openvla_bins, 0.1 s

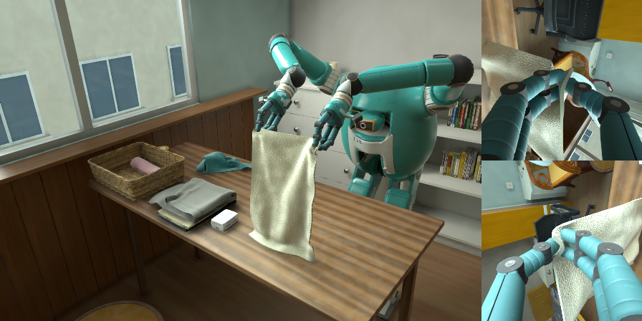R 63 -100 1252, -52 79 -33, 42 57 70, 0, tips 0 -10 147, 12 6 147, -12 5 147. L 219 -46 1116, -51 80 -31, -43 -55 -71, 0, tips 0 10 145, 12 -4 146, -12 -3 146. Base. Camera 1557, -6 -91 -40

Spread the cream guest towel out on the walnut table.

135 133 137 132 129 125 0 128 128 128 128 128 128 128 128 128 135 133 138 133 129 125 0 128 128 128 128 128 128 128 128 128 128 128 128
